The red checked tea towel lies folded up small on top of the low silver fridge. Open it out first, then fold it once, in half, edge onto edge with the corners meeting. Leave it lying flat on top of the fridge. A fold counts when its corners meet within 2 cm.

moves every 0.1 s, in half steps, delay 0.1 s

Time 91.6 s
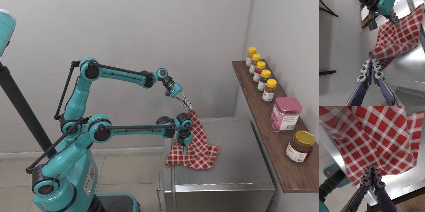C540 R511771464500600500573501431000e418673425 L523731514559564451424565494002e397648506

hold
hold
hold
R509518491500506500526
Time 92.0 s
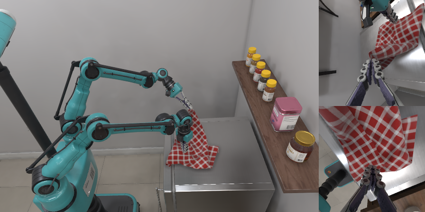C540 R511767464499600501573501431000e417672425 L523731514559564451424565494002e397648506

R518540484502512500540
R518552484502510500540
R509548491502504500534
R500538498
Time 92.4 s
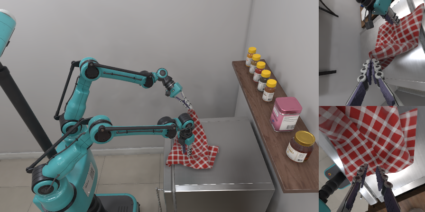C540 R514773462499600501569501428038e420676425 L523731514559564451424565494002e397648506

R498532500500500500500
R498526498
R498524498500500500496
R498518498
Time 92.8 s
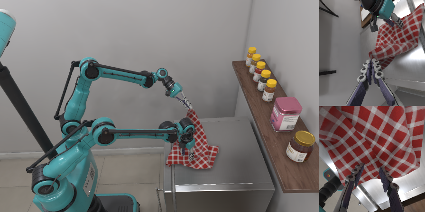C540 R514780462499600501569502428048e422679425 L523731515559564451424565494002e397648506

R498514498500500500494
R496506500
R496504502500500500490
R496504502
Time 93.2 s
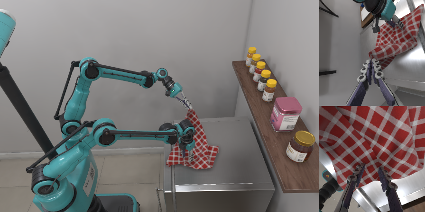C540 R514782462499600501569501428043e423680425 L523731514559564451424565494002e397648506

R496504504500500502490
R494504503
R494504503500500502491
R494504503
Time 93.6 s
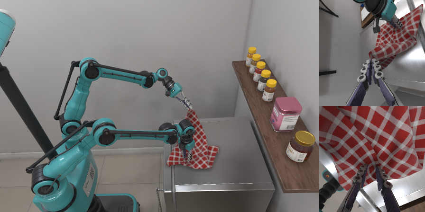C540 R514782462499600501569501427025e423681426 L523731514559564451424565494002e397648506

R496504504500500500491
R496504504
R496502504
R493502505502500500495
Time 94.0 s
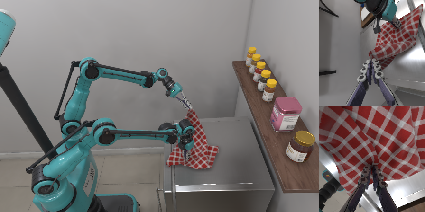C540 R513783463499600501569501427007e422680426 L523731514559564451424565494002e397648506

hold
R494500503
R494500503
R494498503
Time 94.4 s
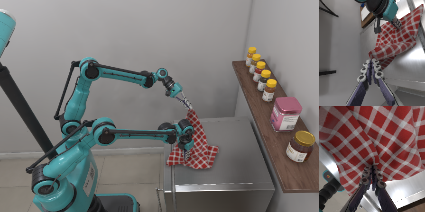C540 R513783463499600501569501427002e422680426 L523731514559564451424565494002e397648506

R494492503
R491468507
R487444511
R487448509
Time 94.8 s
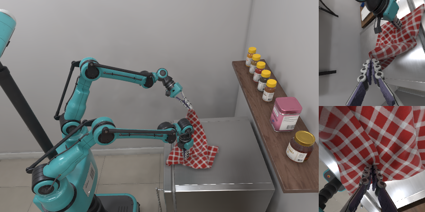C540 R512781464499600501569502427002e421679426 L523731514559564451424565494002e397648506

R492470503
hold
hold
hold
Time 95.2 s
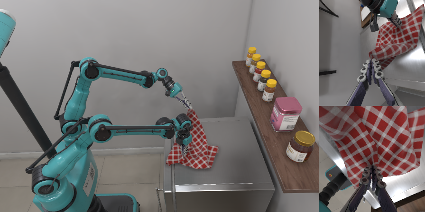C540 R511775466499600501569502427002e419675426 L523731514559564451424565494002e397648506

hold
hold
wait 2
R504462484501498490500 L500482500500494500500
R507428471502498480500 L502468502500488498500
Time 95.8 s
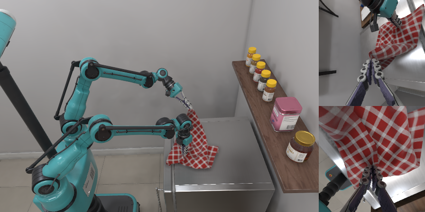C540 R511775466499600501569502427002e419675426 L523731514559564451424565494002e397648506

R508404461503498472500 L502456502500484496500
R508400461503498470500 L500452502500482496500
R512400463503496470500 L504452504500480496500
R513400465503496470500 L506452505500480496500
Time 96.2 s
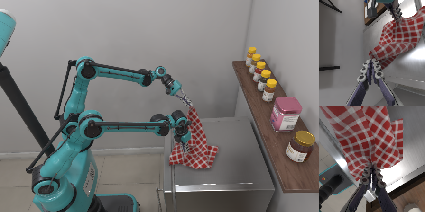C540 R512761460513599503569493428002e411663421 L524725515564563457426566487002e393645504

R513400465505496470500 L508450505500480496500
R513400465505496470500 L506448503500480496500
R515398467503494470500 L506444501500478496500
R517398469503494468500 L506444501500476496500
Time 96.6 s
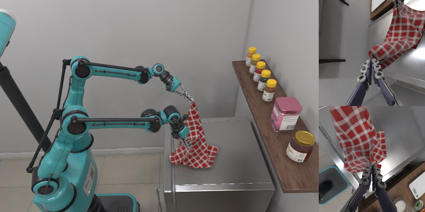C540 R515744454530595506569483430002e400651415 L525717516570562465429568478002e388642501

R519398470501492468500 L508442501500474498500
R521398470501492468500 L510440501498472498500
R525398470501490468500 L512440501498468498500
R527398472501490466500 L512438501498466496500
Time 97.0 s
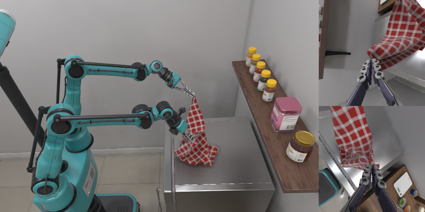C540 R519726449547588509568470433002e390644411 L527707517575561476434568468002e382639497

R527398472499488466500 L512436499496466496500
R527396472499488464500 L512434499497466494500
R527396472497488466500 L514430499497466492500
R527396474497488466500 L514428499499468490500
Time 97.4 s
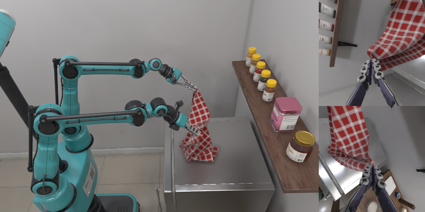C540 R524708444563576513565457437002e383640407 L530697517580560491444568454002e378637494

R526394476495488465500 L514426499499470488500
R526394476495488465500 L514424501499474488500
R524392478495490465500 L512420501499478486500
R520390480495492467500 L512418503502482484500
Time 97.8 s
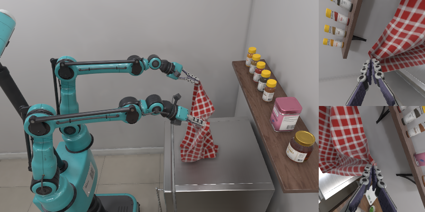C540 R529689440576562517559443443002e377637404 L533684518583555506458571444002e375636491

R516388481495494467500 L510414503504486484500
R514388483495494469500 L510410505506490484500
R511388487495496471500 L507406507506494482500
R509390487495498473500 L507402507506498480500
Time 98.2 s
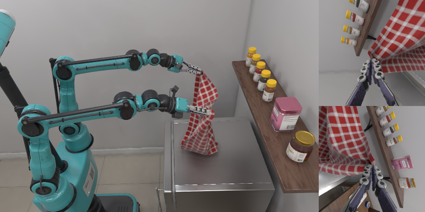C540 R533669437586547519550431448002e373636402 L535669519587547515469575441002e374636490

R507392489494498475500 L505400507506498480500
R507396489496498476500 L505398507506498480500
R507400491496498478500 L506400505506500480500
R505406490498498480500 L504402504506500480500
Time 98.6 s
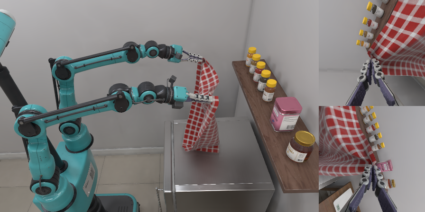C540 R535650435592535519540422451002e371635401 L537652520591537518479580443002e373635490

R503412492498500482500 L503408506506500480500
R503418494498500484500 L501410506506500480500
R500422496498500484500 L501414506506502482500
R500430496497500486500 L501422506504502484500
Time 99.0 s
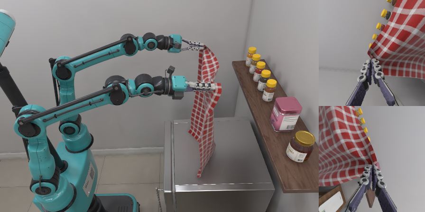C540 R536635433595525519531418453002e372636401 L538635521594527519487583446002e374636490

R498452496 L500446504501502488500
R498474498499500494500 L498472502501500492500
L498490500
R496496498
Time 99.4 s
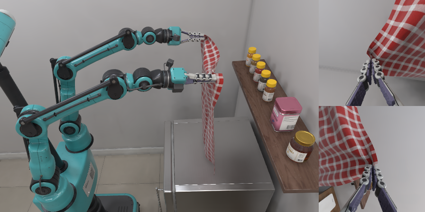C540 R536626433596519519526415454002e373636401 L538625522596519518493585447002e375636490

hold
hold
hold
hold
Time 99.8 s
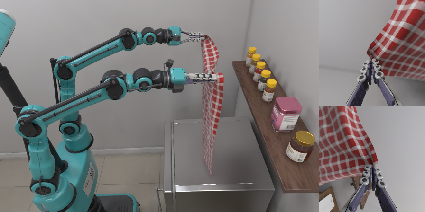C540 R536625433596519519525415454002e372636401 L539625522596519519494585448002e375636490

L496496500
R496496500
L494496499
hold
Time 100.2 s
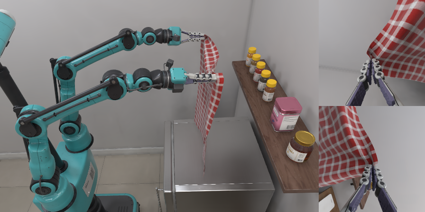C540 R536625433596519519525415454002e372636401 L539625522596519519494585448002e375636490

hold
hold
hold
hold
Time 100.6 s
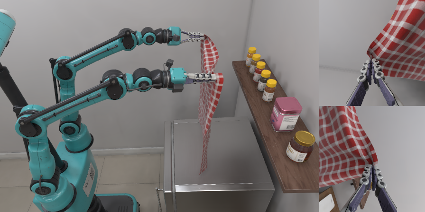C540 R536625433596519519525415454002e372636401 L538625522596519519494585448002e374636490

hold
hold
hold
hold
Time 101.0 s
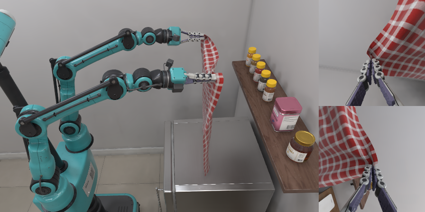C540 R536625433596519519525415454002e372636401 L538625522596519519494585448002e374636490

hold
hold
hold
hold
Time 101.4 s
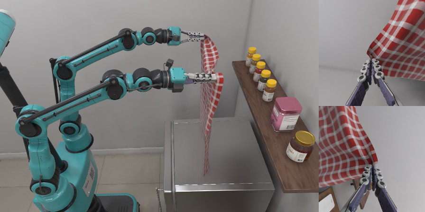C540 R536625433596519519525415454002e372636401 L538625522596519519494585448002e374636490

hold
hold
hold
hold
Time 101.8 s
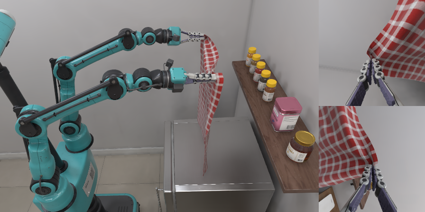C540 R536625433596519519525415454002e372636401 L538625522596519519494585448002e374636490

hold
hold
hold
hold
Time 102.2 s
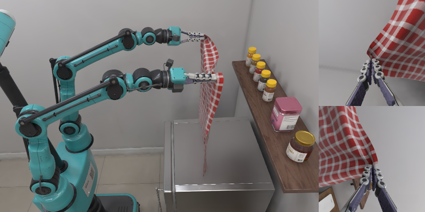C540 R536625433596519519525415454002e372636401 L538625522596519519494585448002e374636490

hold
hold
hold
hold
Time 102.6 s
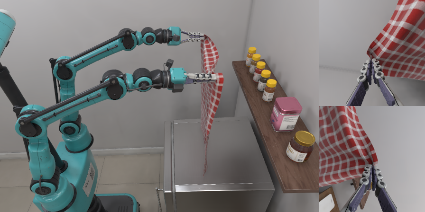C540 R536625433596519519525415454002e372636401 L538625522596519519494585448002e374636490

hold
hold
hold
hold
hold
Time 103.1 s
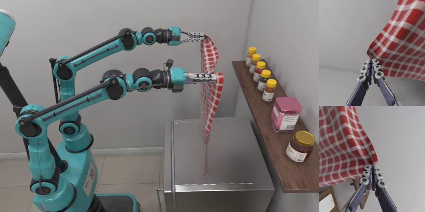C540 R536625433596519519525415454002e372636401 L538625522596519519494585448002e374636490

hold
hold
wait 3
R504496498 L504496500
R543498494500502498500 L544496502500500498500
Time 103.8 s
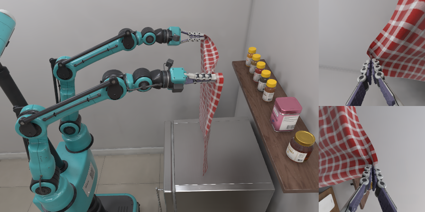C540 R536625433596519519525415454002e372636401 L538625522596519519494585448002e374636490

R588498488500504496500 L590496503500502496500
R624500488 L624500502
R627502492500504498500 L627502498502504498500
R577500493 L575500497
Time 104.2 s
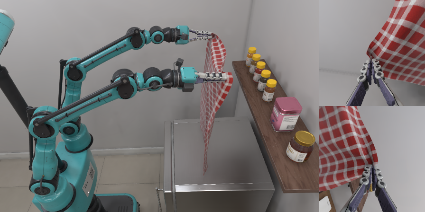C540 R549625432597518517524415454002e387641403 L551625523597518518494585448002e389641493

R513498495 L512498497
R456504496500500498500 L456504498500500498500
R430520499500498502500 L432520497500498502500
R438554500499498510500 L438554498499498508500
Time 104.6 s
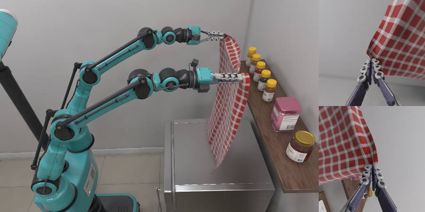C540 R558627432597517516523415453002e394645404 L560627523597518517494585448002e397645494

R456584500498500516500 L456584500497498514500
R468608499496500520500 L468608501496498520500
R470616499496500522500 L470616501496498524500
R462618500496498524500 L462616500496498526500
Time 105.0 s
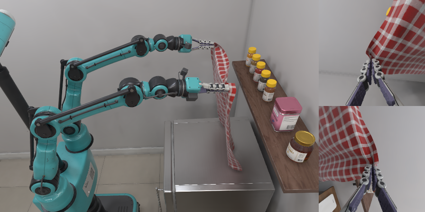C540 R548640432596524517529416454002e383639403 L551640523596524518489584447002e385639492

R454616500495498528500 L454614502495500528500
R438610500495498530500 L438608502495498530500
R424600501495498530500 L424602501495498530500
R411592501489494529500 L411592501497498530500
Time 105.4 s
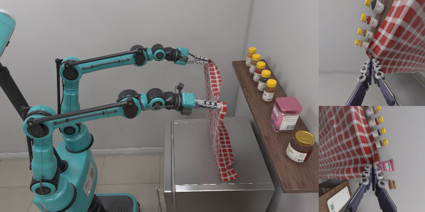C540 R541662432591539517542420457002e377637402 L543662523591539518477580445002e379637491

R405586503485492529500 L405586501501500530500
R403584503481488528500 L403584501505504533500
R405584503481488528500 L405584501507506535500
R403584501481486528500 L405584503507508535500
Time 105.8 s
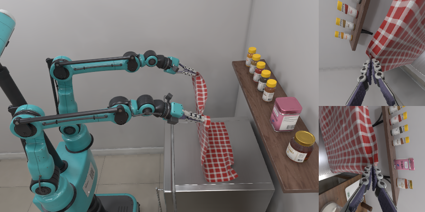C540 R525679433582554517556425465002e367635401 L527679524582554518463575445002e370635490

R403584501483486529500 L403582503509508535500
R403584503483486529500 L403582503509510535500
R405582503483486531500 L403582501511512535500
R407582503483484531500 L407582501511516535500
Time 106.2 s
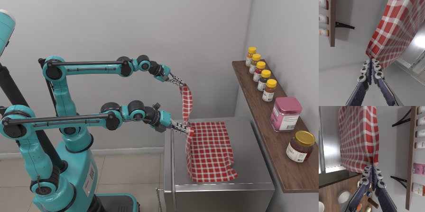C540 R508695433571569516570432479002e359633399 L510695524570569517446568450002e362633489

R409580501485484531500 L409580503513520535500
R411578501485484529500 L411578503512524537500
R413574502487486529500 L413574502513526535500
R413574504487486527500 L413574502511528535500
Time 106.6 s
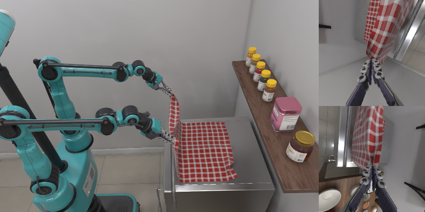C540 R491710433556581515583444492002e355633398 L493710525556581515427557462002e358633488

R411574503487486527500 L411574503511528533500
R405576503487486527500 L407574503509528533500
R401576503489486527500 L401574503507528533500
R399576504489486527500 L399574502505528533500
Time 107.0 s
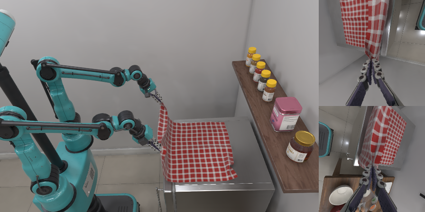C540 R475725434541590512591458504002e353633398 L478724525541590512412543480002e356633487

R397574502489486527500 L397574504503528530500
R399574504489486527500 L399576504501530530500
R401576503491488529500 L401576504501530530500
R413574504491492529500 L411572503499532532500
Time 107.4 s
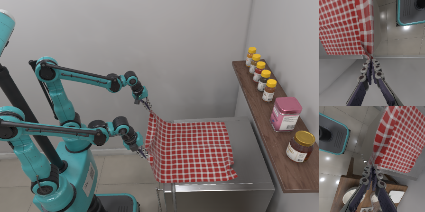C540 R457739435526596508595473514002e352633398 L459739526525596508403526497002e355633487

R423570503491496529500 L423568503497532532500
R431568503489496529500 L431568503493530529500
R433570504492496525500 L435572504491528527500
R435572504494496518500 L435574504494524520500
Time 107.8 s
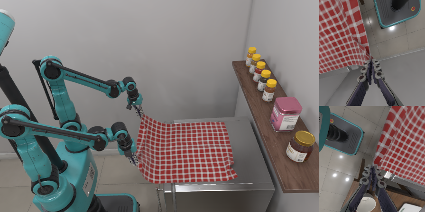C540 R443753435508600503598491519002e358633401 L445752526508600503402508516002e361633490

R436572502497496510500 L438572502497518510500
R442568500498496504500 L442566500500510504500
R450558499500494502500 L450556499
R470538501 L468536501
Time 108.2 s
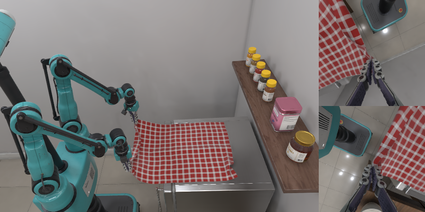C540 R431766436501600500598499521002e366635405 L434766527501600500404501527002e369635495

R486516501 L486516501500502500500
hold
L498496498
hold
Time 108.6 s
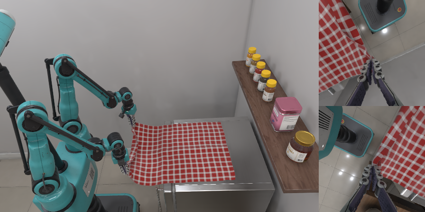C540 R428771436500600500597500523002e370636407 L430771527500600500404500529002e372636497

hold
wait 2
R500498498 L500496498
hold
hold
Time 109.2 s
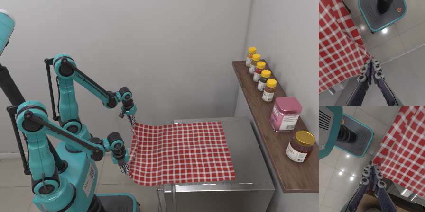C540 R428771436500600500597500523002e370636407 L430771527500600500404501529002e372636497

hold
hold
R518458498500504500500 L518458498500496500500
R540418498500508500500 L540418498500492500500
R559392496500512500500 L559392496500488500500
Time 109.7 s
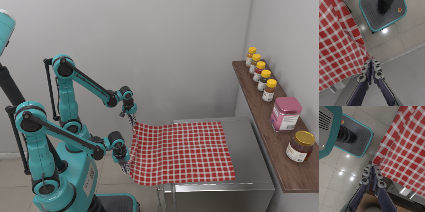C540 R430768436500600500598500522002e369635406 L432768527500600499404500527002e371635496

R567390494500512500500 L567388496502486500500
R575394497500514498500 L575394497502486498500
R583398498500516498500 L583398498500484498500
R589402499500518498500 L589404497500482498500
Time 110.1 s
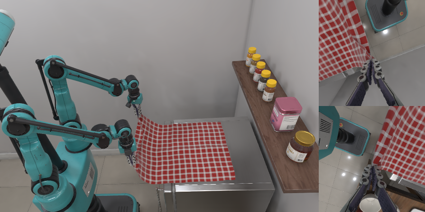C540 R442749436500600500599500514002e361633402 L445748527500600500402500519002e363633491

R593408497500520500500 L593408497500480500500
R597414497500524500500 L597414497500478500500
R601418496500526498500 L601418498500476498500
R607424496500528498500 L605422498500472498500
